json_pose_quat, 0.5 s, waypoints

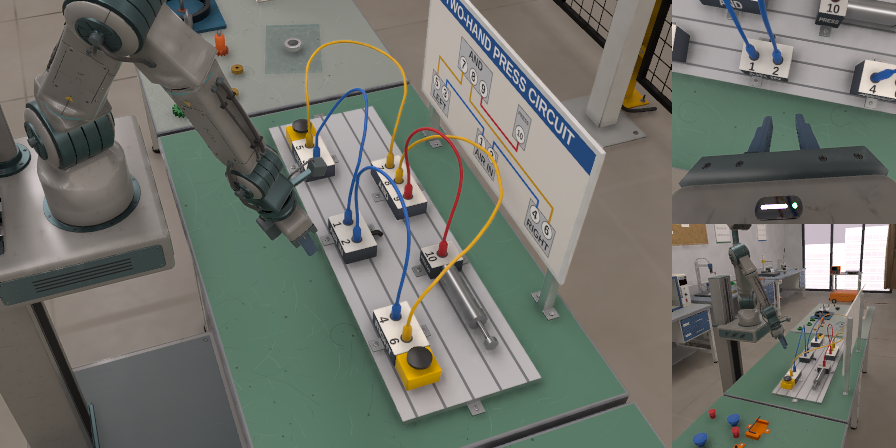R 391 -165 919, 36 10 -93, 27 -96 0, 32. Camera 132 -1070 1928, 23 66 -72, 94 -33 0
{"arm": {"position": [0.391, -0.165, 0.919], "rotation": [0.024, -0.973, -0.134, -0.188], "gripper": 0.032}}

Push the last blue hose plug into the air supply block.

{"done": true}
